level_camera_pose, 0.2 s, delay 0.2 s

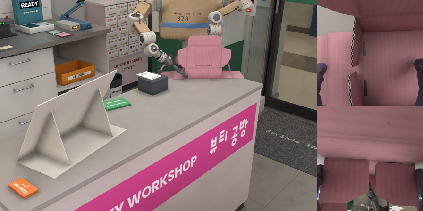R 152 753 2132, 81 58 9, -12 1 99, 126, tips 0 -73 145, 0 75 146. L 346 740 2142, 5 89 -45, -100 3 -5, 126, tips 0 75 146, 0 -74 147. Base. Camera 775, 0 41 91, 100 0 0
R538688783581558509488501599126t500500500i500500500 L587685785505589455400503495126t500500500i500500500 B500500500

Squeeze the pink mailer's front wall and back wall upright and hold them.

R538689783581558509488501599126t500496499i500504498 L587691785t500500499
